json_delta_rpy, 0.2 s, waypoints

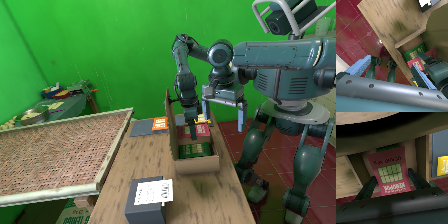R 471 -186 115, 0 0 -100, -70 -71 0, 86. L 487 -32 219, 0 0 -100, 0 -100 0, 110. Base. Camera 892 239 531, -53 -71 -46, -73 66 -18

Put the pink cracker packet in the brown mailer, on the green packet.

{"right": {"position": {"x": 3.6, "y": 0.3, "z": -18.0}, "rotation": {"roll": 0.0, "pitch": -0.1, "yaw": 0.1}, "grip": 0.77}, "left": {"position": {"x": 0.0, "y": 0.1, "z": -0.1}}, "base": {"forward": 0.0, "left": -0.1, "turn_left": 0.0}}
